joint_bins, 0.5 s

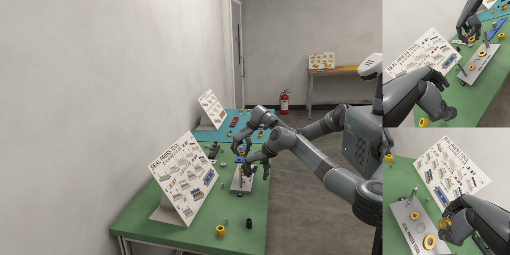R joints 33 39 -19 120 38 -95 31, 579 -177 147, 0 -1 -100, 97 22 0, 28, tips 16 26 123, 26 69 124, 6 71 124, -14 43 56. L joints 60 68 -53 131 62 -69 50, 527 76 163, 0 -1 -100, -88 48 -1, 51, tips 17 -13 124, 27 -80 124, 6 -80 125, -13 -40 66. Torso joints 623. Base. Camera 605 1029 721, 18 -93 -33, -98 -15 -10

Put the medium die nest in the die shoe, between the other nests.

104 122 105 121 114 167 109 34 128 128 128 128 128 128 128 128 128 128 128 128 119 142 126 102 131 145 111 135 128 128 128 128 128 128 128 128 128 128 128 128 127 128 128 128
